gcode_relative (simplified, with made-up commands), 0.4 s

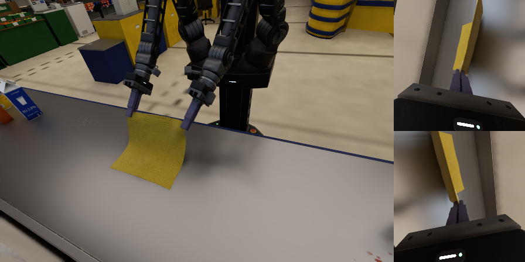R 617 -223 938, 75 -3 -66, 66 -1 76, 2. L 619 16 939, 74 -24 -63, -65 0 -76, 2. Camera 1010 270 1329, -65 -36 -67, -40 91 -10

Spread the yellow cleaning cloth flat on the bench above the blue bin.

T1 G91 G1 X-52.1 Y0.6 Z-49.9 A-1.1 B-1.6 C-1.8 S0.2
T2 G91 G1 X-51.5 Y-0.4 Z-50.8 A2.0 B-1.7 C2.3 S0.0
